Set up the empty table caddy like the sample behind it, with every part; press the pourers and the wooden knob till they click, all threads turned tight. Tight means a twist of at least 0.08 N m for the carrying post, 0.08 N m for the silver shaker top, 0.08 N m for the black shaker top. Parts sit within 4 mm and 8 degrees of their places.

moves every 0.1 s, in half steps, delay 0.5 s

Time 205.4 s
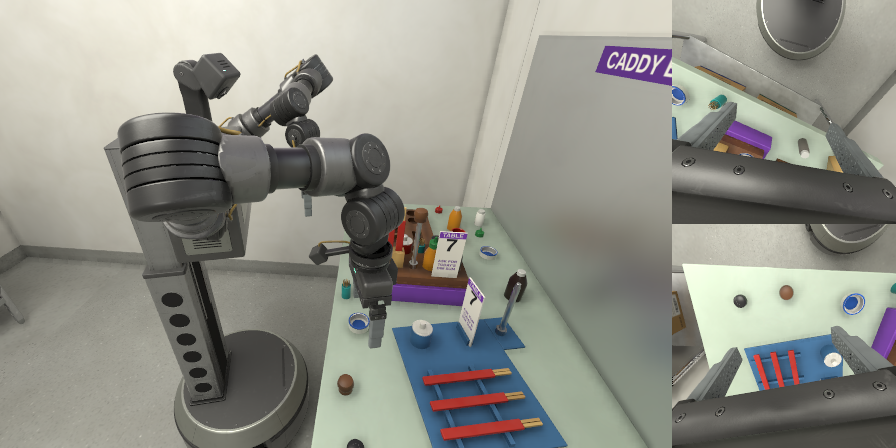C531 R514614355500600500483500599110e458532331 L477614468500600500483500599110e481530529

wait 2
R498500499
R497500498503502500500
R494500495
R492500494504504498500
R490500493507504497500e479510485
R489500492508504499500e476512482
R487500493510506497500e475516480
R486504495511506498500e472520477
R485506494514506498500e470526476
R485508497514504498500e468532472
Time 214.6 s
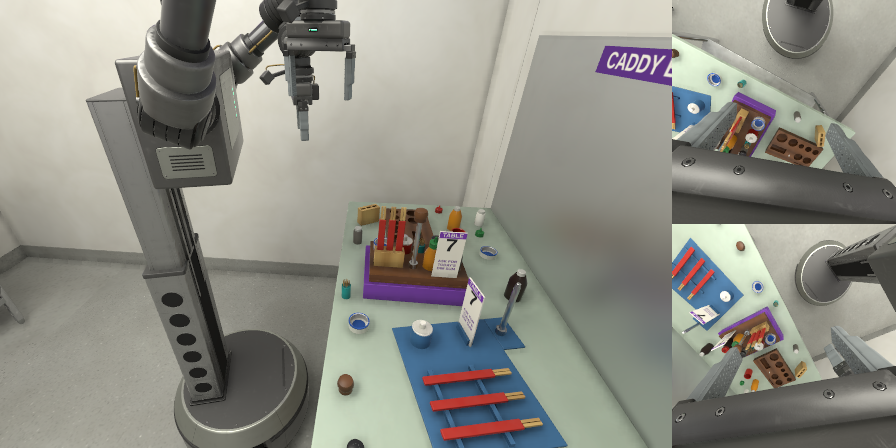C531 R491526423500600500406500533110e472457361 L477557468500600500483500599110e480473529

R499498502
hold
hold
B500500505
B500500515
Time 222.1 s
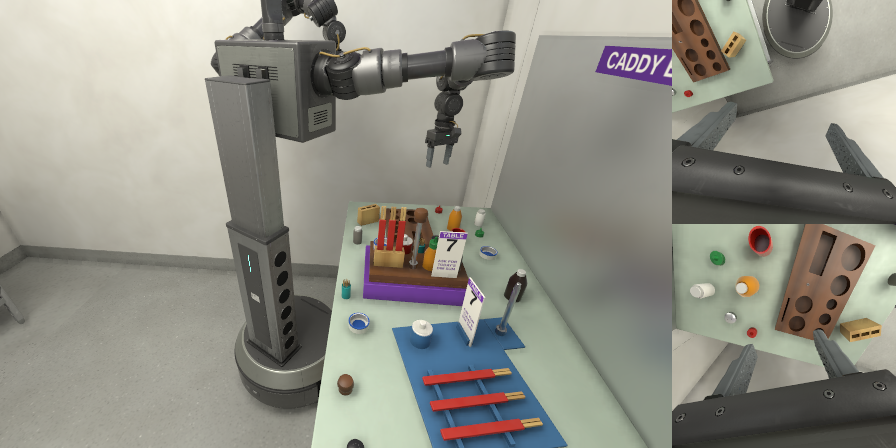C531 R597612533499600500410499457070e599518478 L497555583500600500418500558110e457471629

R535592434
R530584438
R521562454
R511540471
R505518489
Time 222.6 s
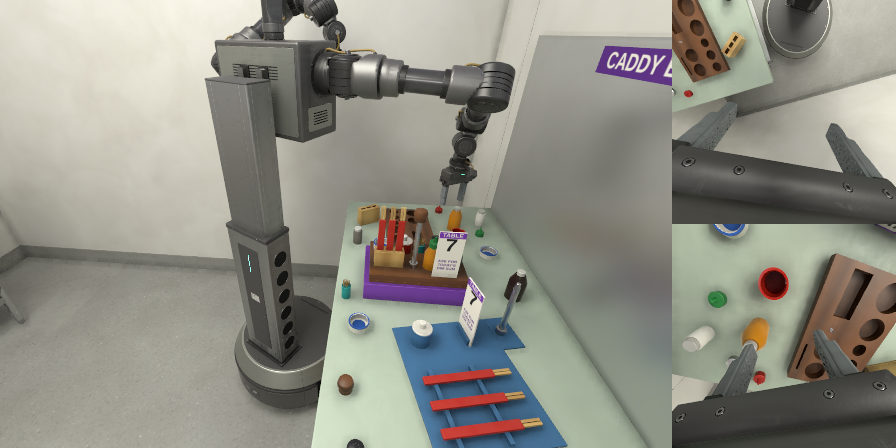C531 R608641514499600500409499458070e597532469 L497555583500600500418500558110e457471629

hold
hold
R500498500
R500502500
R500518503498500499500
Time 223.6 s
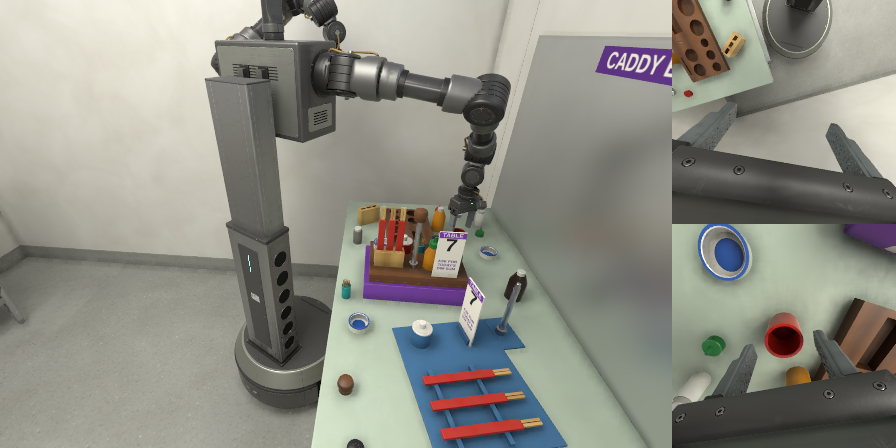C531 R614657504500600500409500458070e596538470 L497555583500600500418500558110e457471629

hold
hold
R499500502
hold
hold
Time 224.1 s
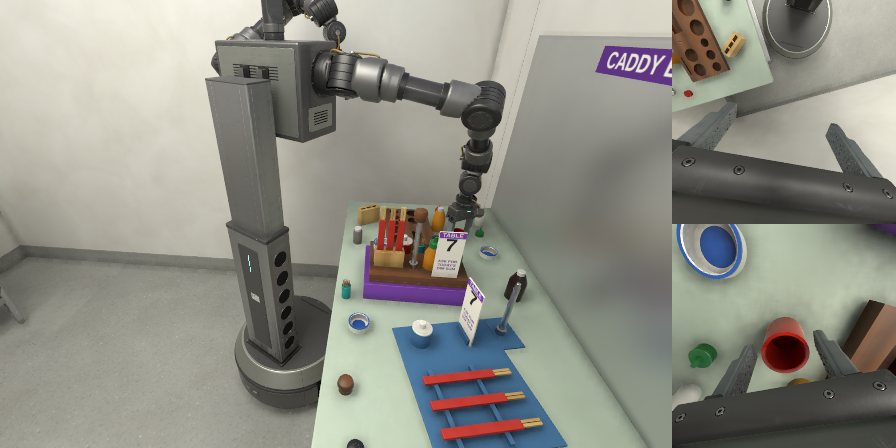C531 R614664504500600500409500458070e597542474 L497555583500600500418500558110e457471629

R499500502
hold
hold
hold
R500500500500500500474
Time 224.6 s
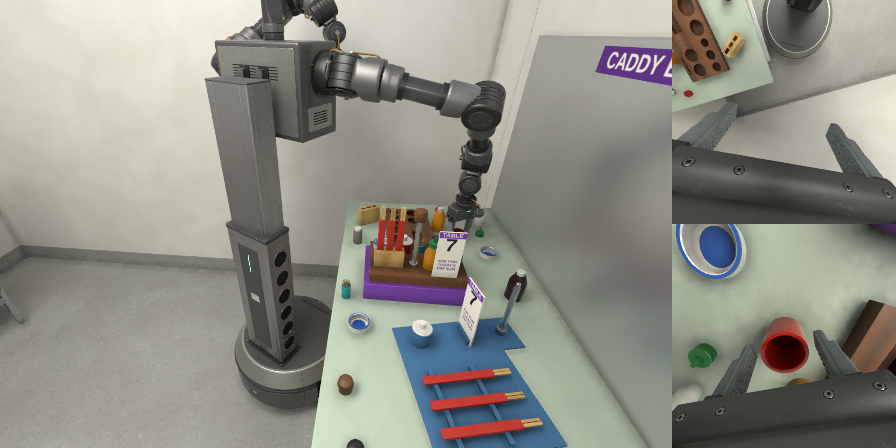C531 R614664504500600500409500458070e597542474 L497555583500600500418500558110e457471629

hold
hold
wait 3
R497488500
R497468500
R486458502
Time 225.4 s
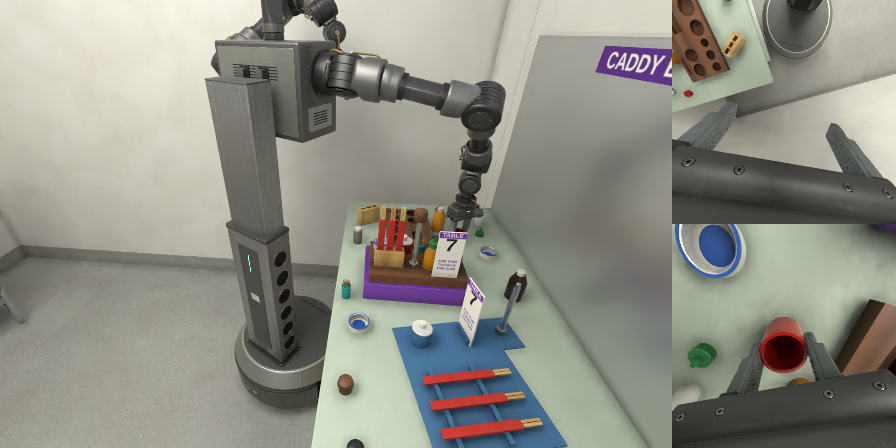C531 R614664504500600500409500458049e597542474 L497555583500600500418500558110e457471629

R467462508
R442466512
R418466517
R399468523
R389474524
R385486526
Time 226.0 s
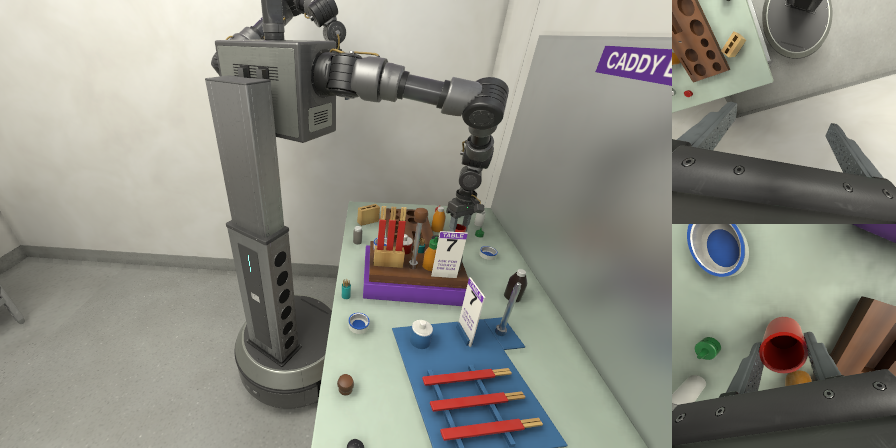C531 R612659505500600500409500458049e597539471 L497555583500600500418500558110e457471629

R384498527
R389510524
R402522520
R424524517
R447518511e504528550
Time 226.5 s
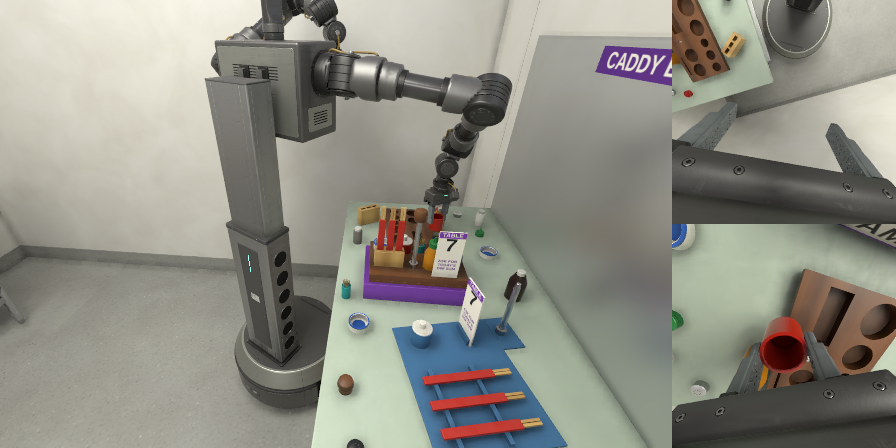C531 R590650509501600500409500458049e595537466 L497555583500600500418500558110e457471629

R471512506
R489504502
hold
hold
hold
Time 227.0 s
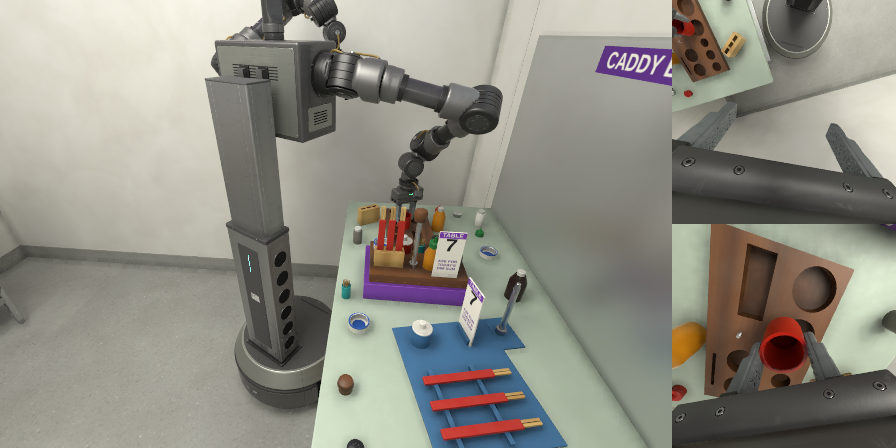C531 R563654516501600500409500458049e598546479 L497555583500600500418500558110e457471629

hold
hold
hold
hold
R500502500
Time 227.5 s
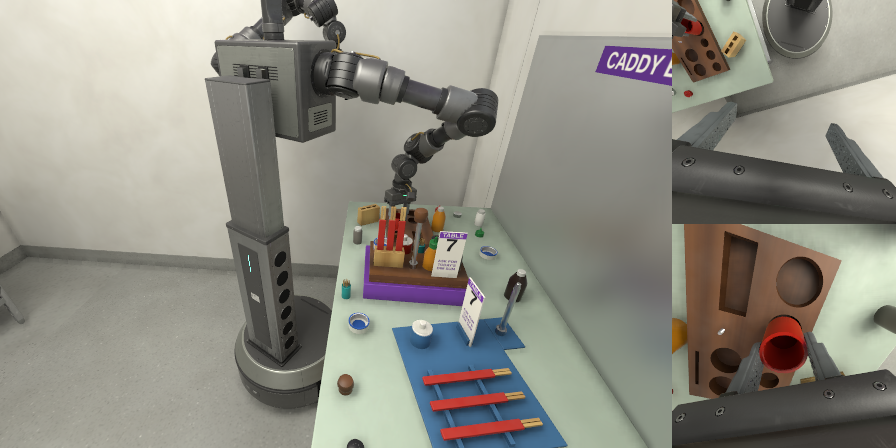C531 R559655516500600500409500458049e598548483 L497555583500600500418500558110e457471629

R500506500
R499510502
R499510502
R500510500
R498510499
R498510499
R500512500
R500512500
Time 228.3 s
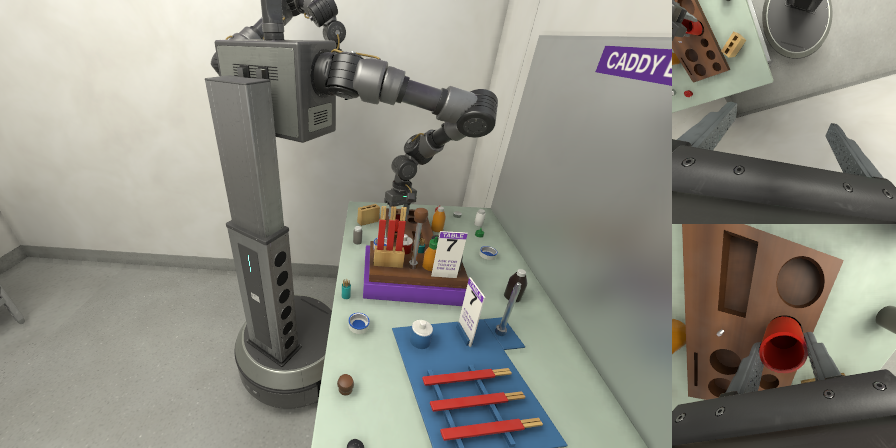C531 R559657517500600500409500458049e598549484 L497555583500600500418500558110e457471629

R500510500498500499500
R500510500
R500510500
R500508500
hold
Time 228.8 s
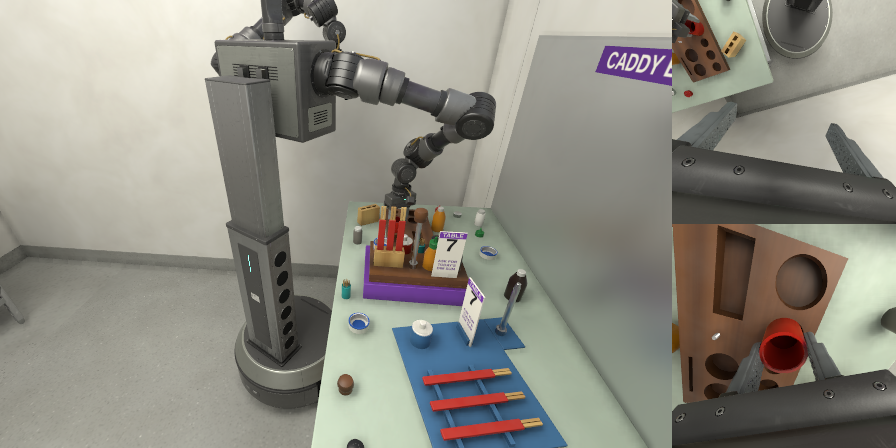C531 R559659517500600500409500458049e598551484 L497555583500600500418500558110e457471629

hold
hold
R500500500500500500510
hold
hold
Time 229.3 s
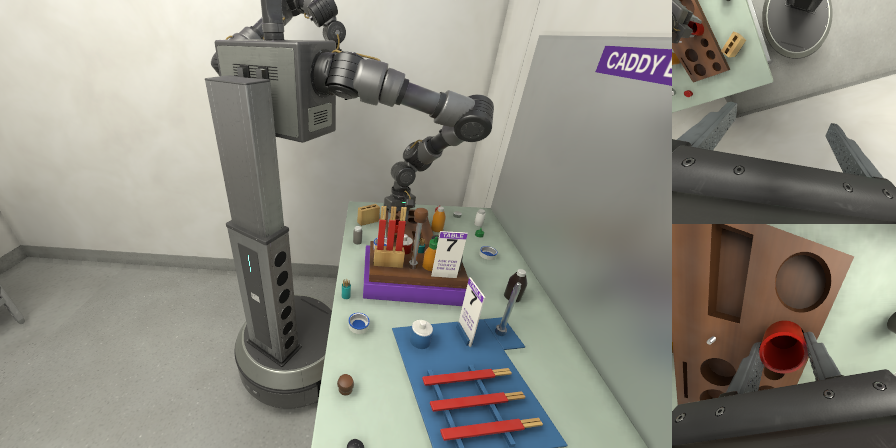C531 R559662517501600499409500458049e597553485 L497555583500600500418500558110e457471629

hold
R500494500
R500480500
R500464500
R500450500
R507446497
R525462489
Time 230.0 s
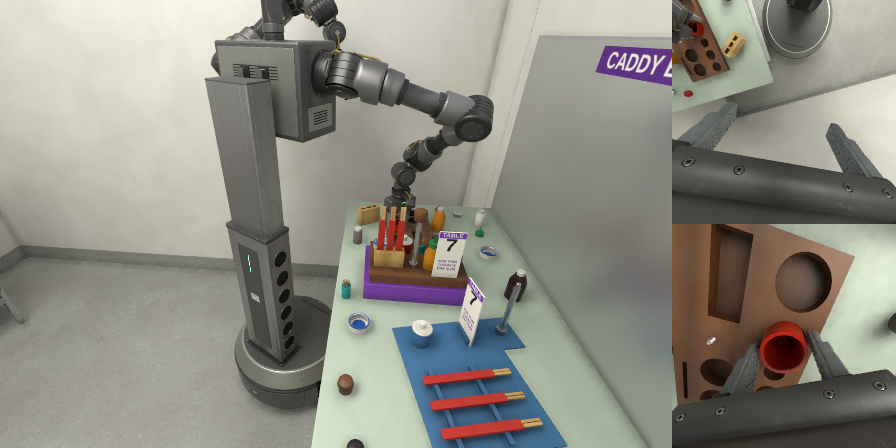C531 R559662517500600499409500458059e597553485 L497555583500600500418500558110e457471629

R545480478
R572500468
R593514461
R603518453
R608520453
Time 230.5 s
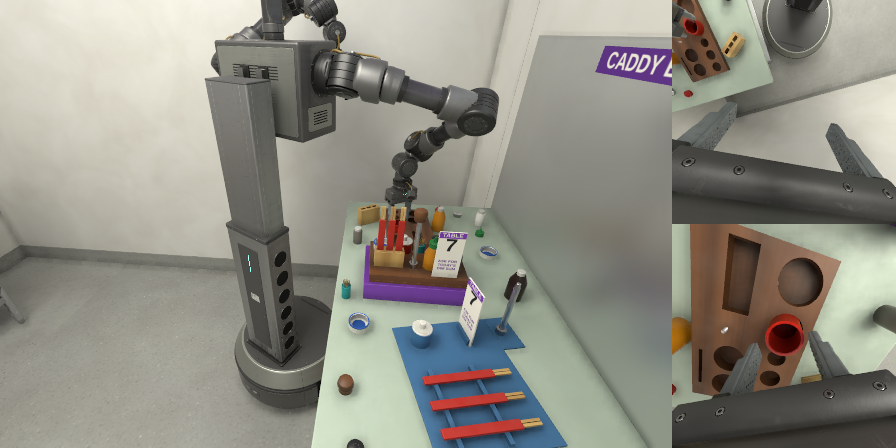C531 R560651516501600500409500458059e598545479 L497555583500600500418500558110e457471629

R608518453e490486473
R611518452e495488484
R609518455e497496493
R608518453e500504503
R610518451e505508516
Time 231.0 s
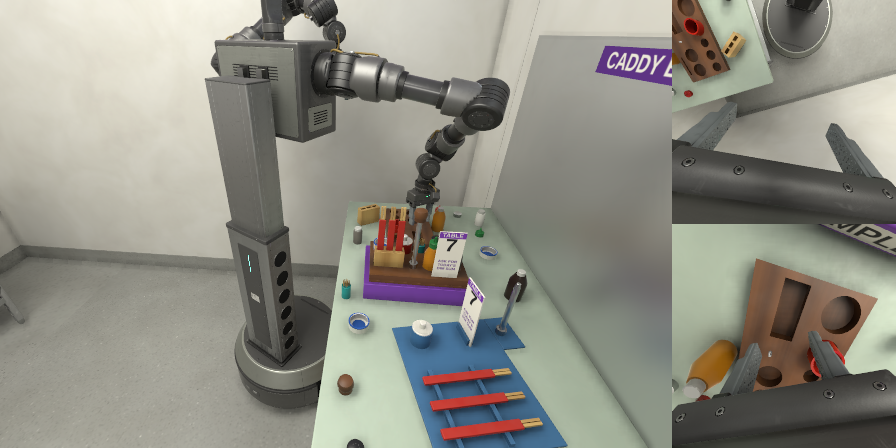C531 R580652507500600499409500458059e595539465 L497555583500600500418500558110e457471629

R608516453501500498500e510514527
R599514458
R582514465
R558512475
R536508484
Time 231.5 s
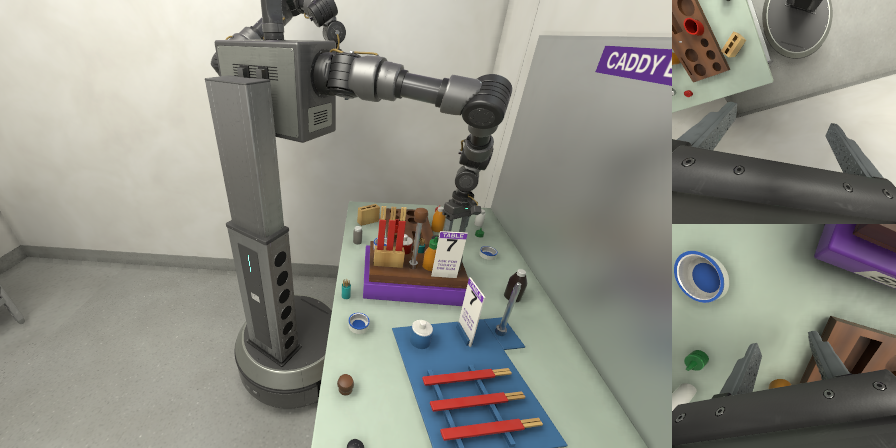C531 R610657494500600499409500458059e593537462 L497555583500600500418500558110e457471629

R517502493
hold
R497500500
hold
hold
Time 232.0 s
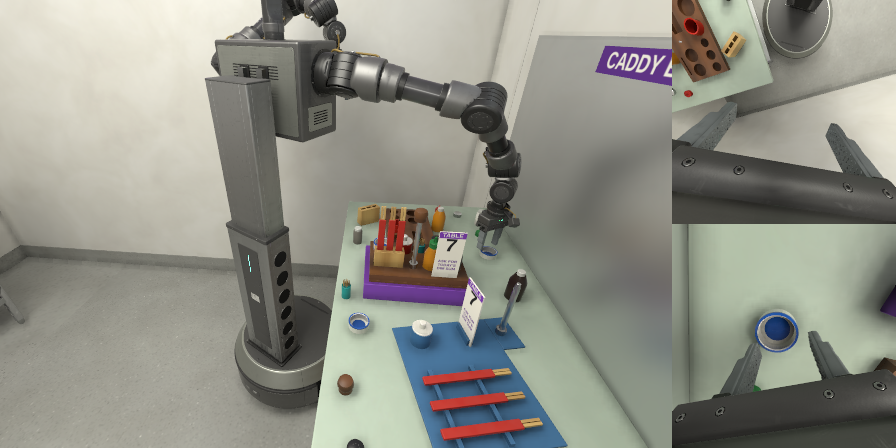C531 R635662483500600500409500458059e596544471 L497555583500600500418500558110e457471629

R500500500500500500460
R500500500500500500460
R500500500500500500460
R500498500500500500472
hold
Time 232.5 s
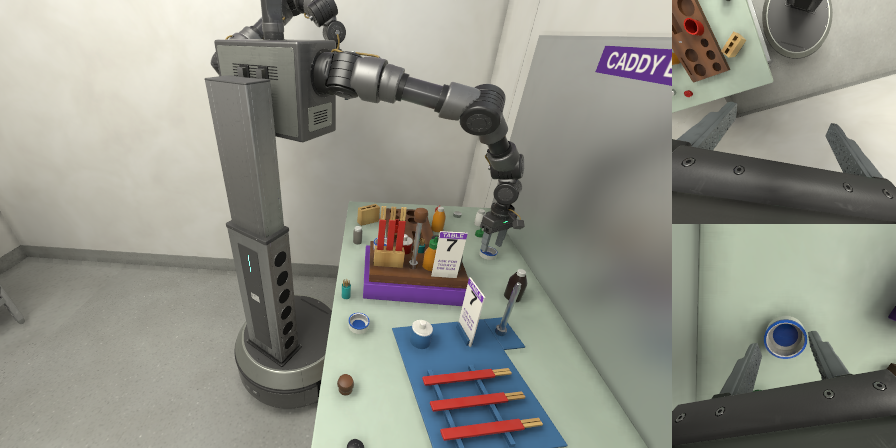C531 R636662483500600500409500458059e596544471 L497555583500600500418500558110e457471629

hold
hold
R496512502
R495526504
R498532503
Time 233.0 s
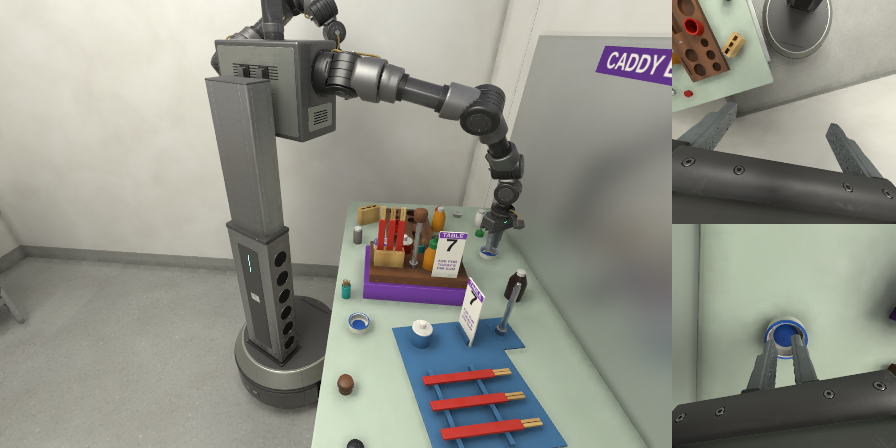C531 R636662483500600500409500458012e596544471 L497555583500600500418500558110e457471629

R500528500
R499520502
hold
R498500499500500500500
hold
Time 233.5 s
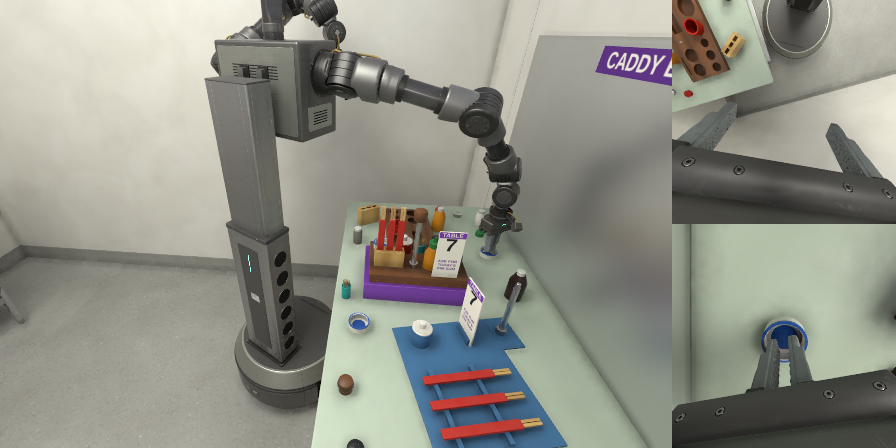C531 R635666483500600500409500458012e596546473 L497555583500600500418500558110e457471629

R500498500
hold
hold
R502498501
hold
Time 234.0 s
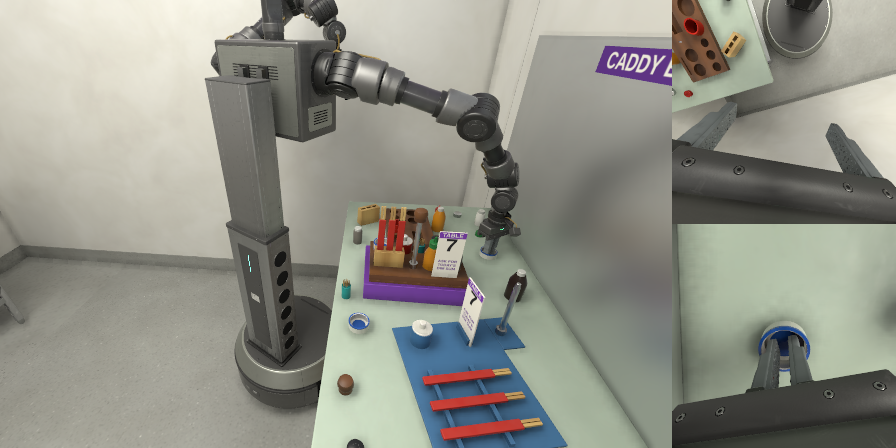C531 R635669483500600500409500458012e596550475 L497555583500600500418500558110e457471629

hold
R500500500500500500517
hold
hold
hold
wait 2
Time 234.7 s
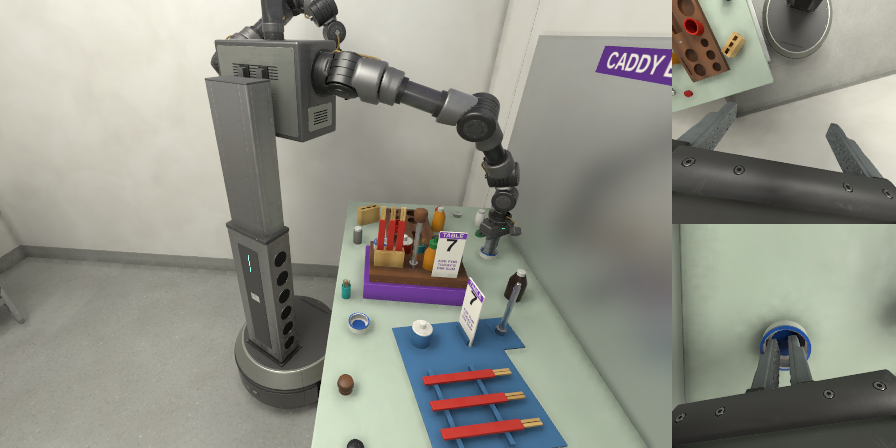C531 R635669483500600500409500458012e596549475 L497555583500600500418500558110e457471629

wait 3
R497484500
R494462501
R476456502
R451464509
R421478517
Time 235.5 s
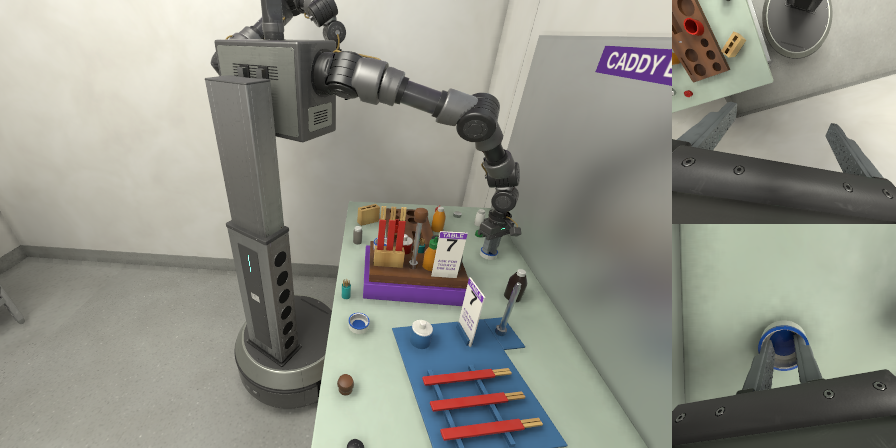C531 R636669483500600500409500458025e596550475 L497555583500600500418500558110e457471629

R395490523
R378490525
R375480526
R372480526
R370486527500498503500
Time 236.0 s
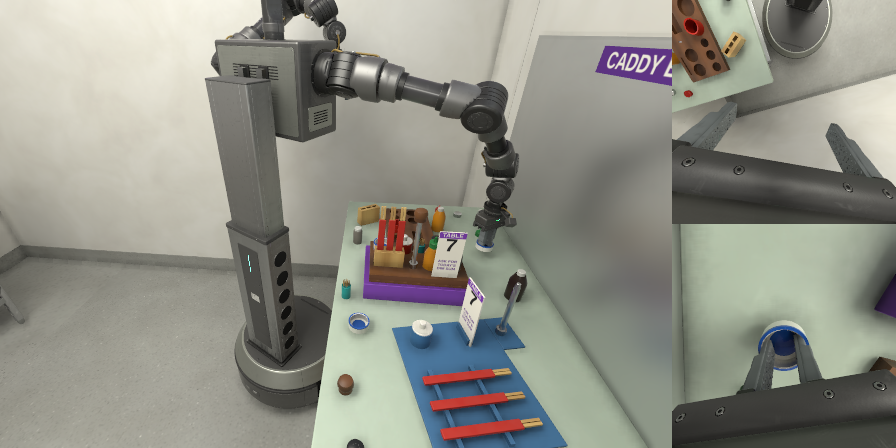C531 R626660485500600500409500458025e594540465 L497555583500600500418500558110e457471629

R371494528
R370500527
R380506526
R389512524e515538548
R414514517e512538545
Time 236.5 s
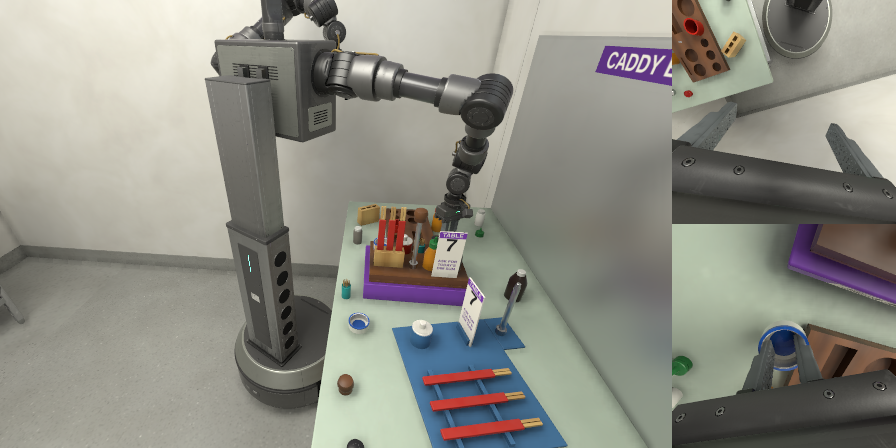C531 R592657492501600500410501457025e590536456 L497555583500600500418500558110e457471629

R442512512e505532524
R466508505e497524510
hold
hold
hold
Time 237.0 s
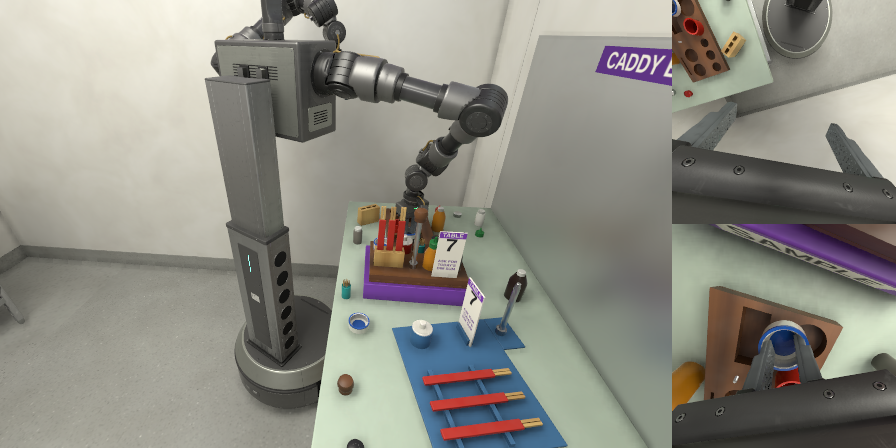C531 R563658498500600500410500457025e593542462 L497555583500600500418500558110e457471629

hold
R499504502
R499508502
R499510502
R500512500
R500512500
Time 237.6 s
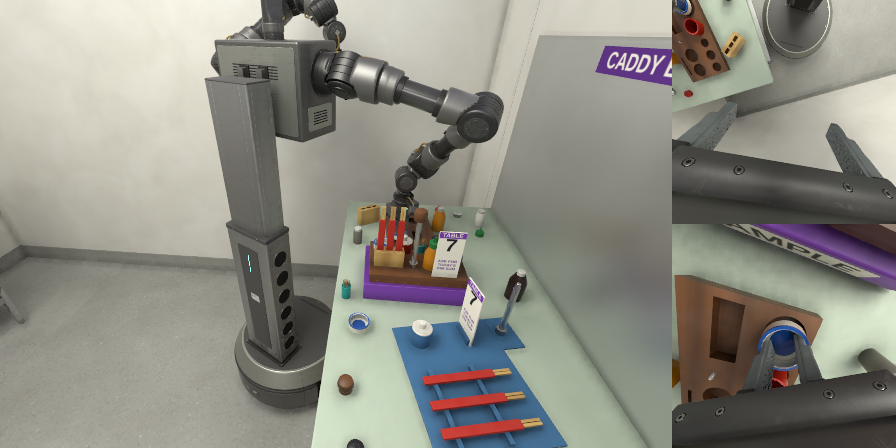C531 R557660499500600500410500457025e593547465 L497555583500600500418500558110e457471629

R498510499
R500510500
R500510500
R499510502
R497510500
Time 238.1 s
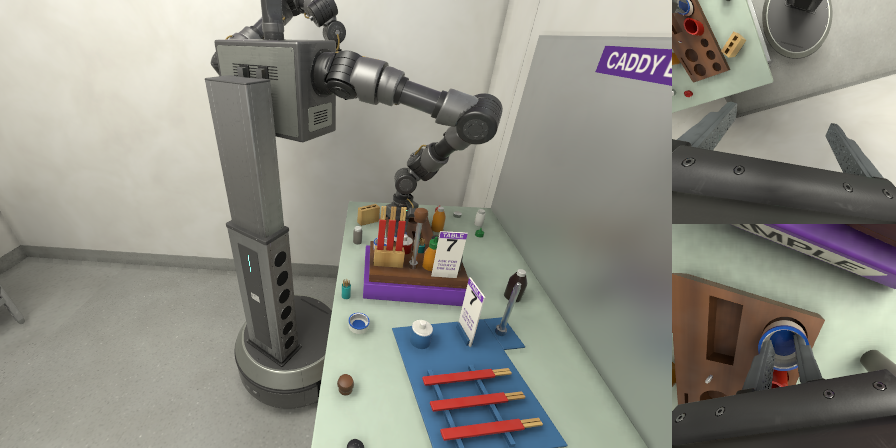C531 R557662500500600500410500457025e593549466 L497555583500600500418500558110e457471629

R500512500
R500512500500500497500
R500508500
hold
R500500500
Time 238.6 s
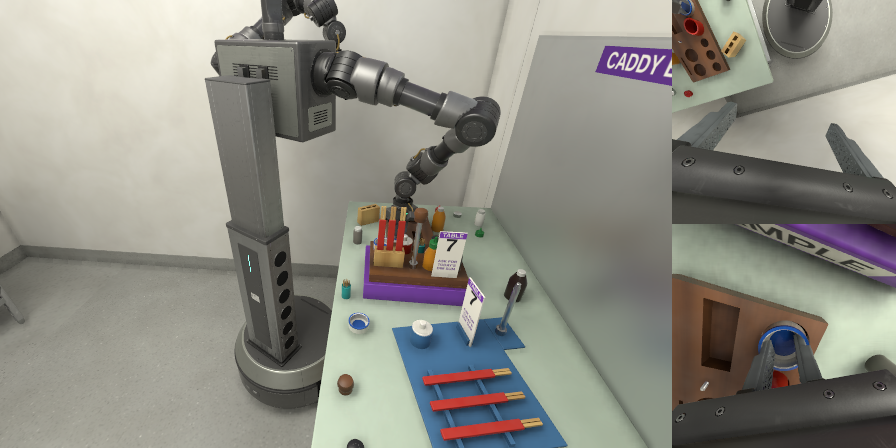C531 R557665500500600500410500457025e593551468 L497555583500600500418500558110e457471629

hold
hold
hold
hold
hold
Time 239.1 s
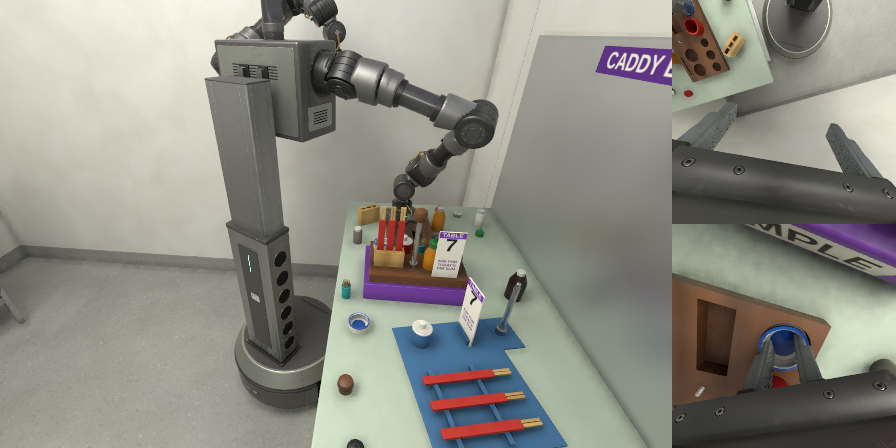C531 R557667500501600500410501457025e593552469 L497555583500600500418500558110e457470629

R500500500500500500490
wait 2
R500500500500500500495
R498494499
R498480499
R502466501
R505454504500498500500
R512452511
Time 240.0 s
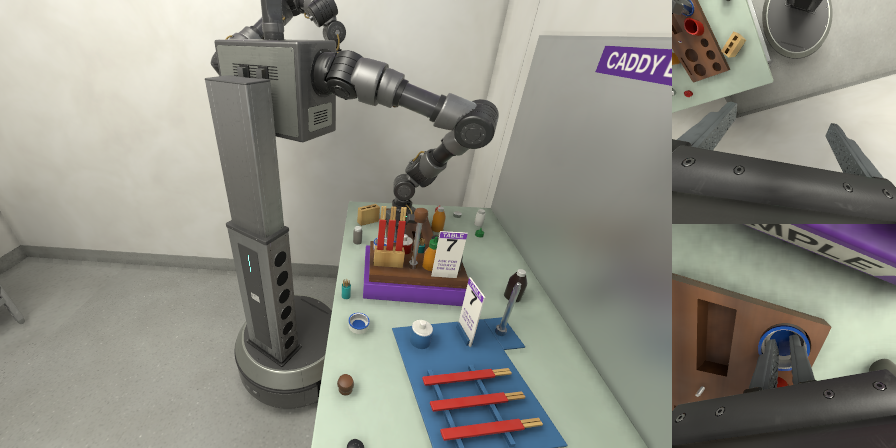C531 R557667500501600500410500457015e593552469 L497555583500600500418500558110e457471629

R526464522500496500500
R544474534500494500500
R562472547499494502500
R573466556499494502500
R580464560500494500500
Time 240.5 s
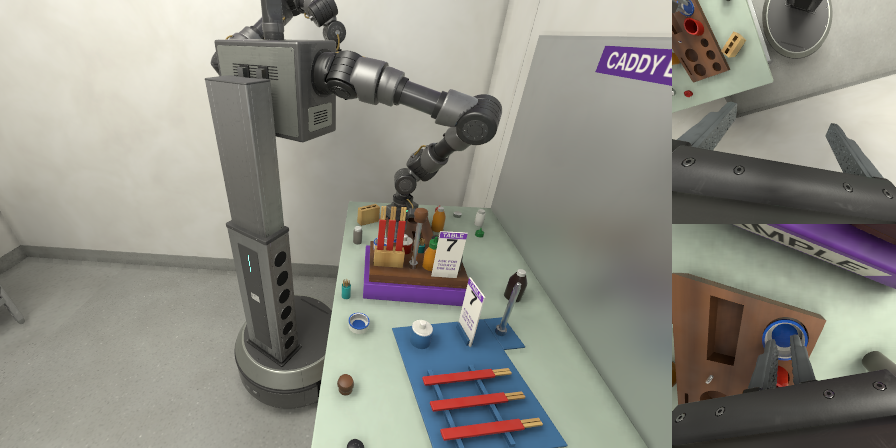C531 R558660500500600500410500456016e593548466 L497555583500600500418500558110e457471629

R580464563500492500500
R582464564500492500500e515482538
R583468563498492499500e517480545
R585474567498492499500
R585488567500492500500
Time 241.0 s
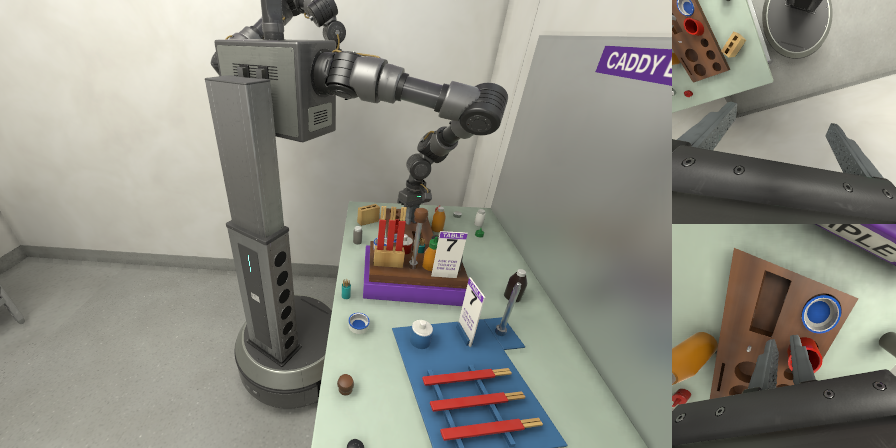C531 R573650512500600500413500451016e595541468 L497555583500600500418500558110e457471629

R585506564500494500500
R580524560500494500500
R578544559501492498500
R573558556501492498500
R572564554501492498500
